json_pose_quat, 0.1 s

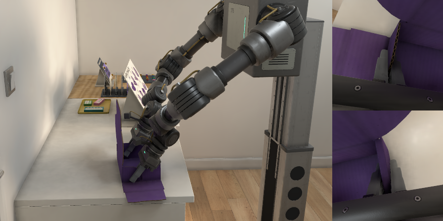R 531 -124 31, 57 1 -82, 0 -100 -1, 11. L 527 85 18, 59 0 -81, 1 -100 0, 2. Base. Camera 679 1500 745, -18 -93 -31, -98 18 1
{"right": {"position": [0.531, -0.124, 0.031], "rotation": [0.003, -0.954, -0.001, -0.299], "gripper": 0.011}, "left": {"position": [0.527, 0.085, 0.018], "rotation": [0.000, -0.951, -0.004, -0.309], "gripper": 0.002}, "base": [0.000, 0.000, 0.000]}

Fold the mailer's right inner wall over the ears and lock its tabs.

{"right": {"position": [0.533, -0.124, 0.029], "rotation": [0.001, -0.955, -0.002, -0.298]}, "left": {"position": [0.521, 0.087, 0.002], "rotation": [0.000, -0.953, -0.003, -0.304], "gripper": 0.000}}
